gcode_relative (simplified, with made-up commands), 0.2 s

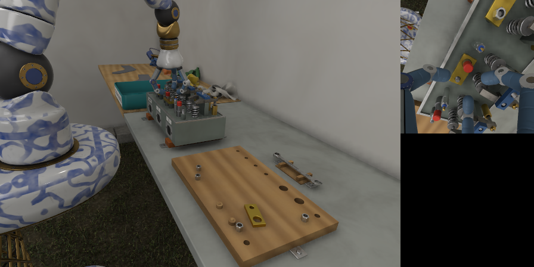R 449 231 128, 9 9 -99, 100 0 9, 47, tips 0 -35 135, 25 16 134, -24 16 134. Base. Camera 163 -577 354, 41 82 -41, 90 -43 4

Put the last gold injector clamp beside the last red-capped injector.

G91 G1 X0.6 Y-21.6 Z31.4 A-0.8 B-1.0 C5.3 S69.1
M100 (thumb) 0.0 -3.2 4.3
M100 (index) 3.9 1.3 5.5
M100 (middle) -5.2 2.9 5.9
